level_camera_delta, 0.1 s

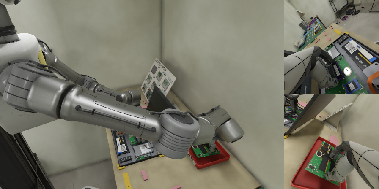R 289 691 608, -2 100 1, -8 -1 100, 52, tips 13 18 134, 26 85 135, 7 89 135, -11 47 61. L -61 721 736, 2 100 7, -30 -6 95, 58, tips 13 -15 134, 26 -89 136, 7 -91 136, -12 -46 60. Base. Camera 1602, -3 52 86, 100 6 0

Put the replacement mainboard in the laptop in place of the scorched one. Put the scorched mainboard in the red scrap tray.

R502512500501500499485t502528493i499488498m500485496r500500500 L499503500501500499485t502471494i499513499m500516497r500500500 B500500500
